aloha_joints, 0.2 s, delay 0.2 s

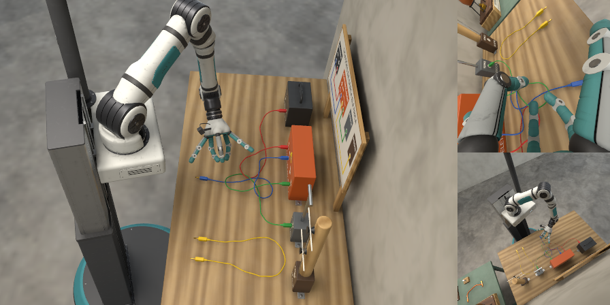R joints -38 55 116 -48 55 2, 394 68 131, 3 -75 -66, 16 65 -74, 40, tips 0 -28 147, 113 -36 129, 16 22 147, -16 22 147, -113 -36 129. Torso joints 874. Base. Camera 85 -1006 1600, 18 59 -79, 97 -24 5
[-0.664, 0.965, 2.019, -0.844, 0.953, 0.033, 0.25, 0.000, -0.028, 0.147, 0.113, -0.036, 0.129, 0.016, 0.022, 0.147, -0.016, 0.022, 0.147, -0.113, -0.036, 0.129, 0.874, 0.000, 0.000, 0.000]

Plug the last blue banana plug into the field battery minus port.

[-0.571, 0.973, 1.950, -0.634, 0.972, 0.037, 0.25, 0.000, -0.027, 0.147, 0.113, -0.037, 0.129, 0.016, 0.023, 0.147, -0.016, 0.023, 0.147, -0.112, -0.037, 0.130, 0.874, 0.000, 0.000, 0.000]
